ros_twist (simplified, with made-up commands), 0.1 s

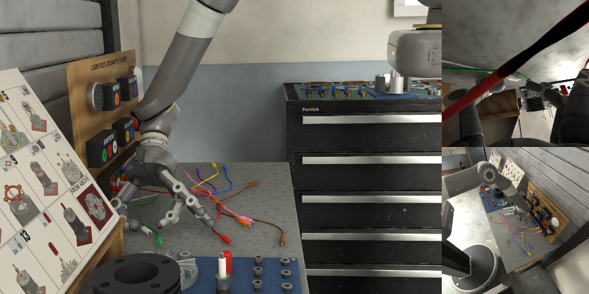R 638 260 16, -12 66 -74, -99 1 17, 38, tips 0 -32 158, 30 123 159, 0 30 160, -30 125 157. Base. Camera 275 1131 411, 22 -94 -24, -97 -22 -3

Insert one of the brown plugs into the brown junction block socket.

twist: {linear: {x: 0.002, y: 0.001, z: -0.005}, angular: {x: 0.00, y: 0.00, z: 0.00}}
gripper: {position: 0.027}
thumb: {thumb_x: 0.000, thumb_y: 0.000, thumb_z: 0.000}
index: {index_x: 0.000, index_y: 0.000, index_z: 0.000}
middle: {middle_x: 0.000, middle_y: 0.000, middle_z: 0.000}
ring: {ring_x: 0.000, ring_y: 0.000, ring_z: 0.000}
cmd_vel: {linear: {x: 0.000, y: 0.000}, angular: {z: 0.00}}
